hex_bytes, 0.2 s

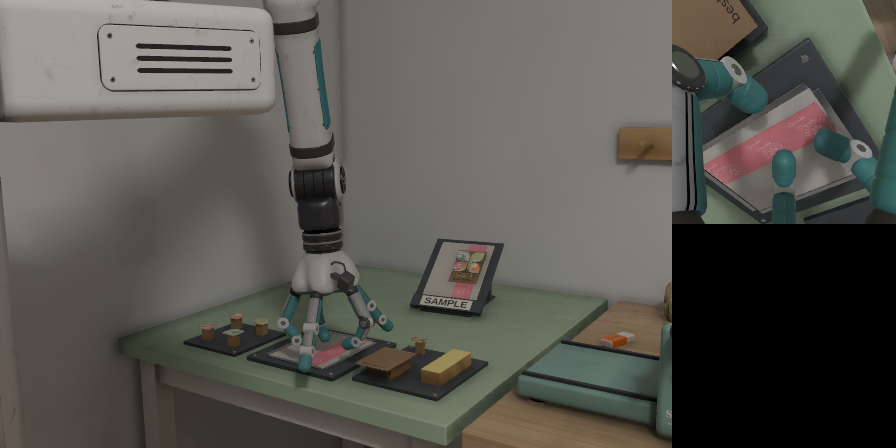R -15 368 1064, 6 100 -4, -81 7 58, 44, tips 0 -30 132, 109 -35 133, 17 24 132, -18 24 132, -106 -34 135. Base. Camera 404, 0 17 99, 100 2 0

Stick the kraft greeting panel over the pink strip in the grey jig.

7E27336E176A800801B6E8007F480A8267EC7DA8008008008008008007D17F37D4800800800
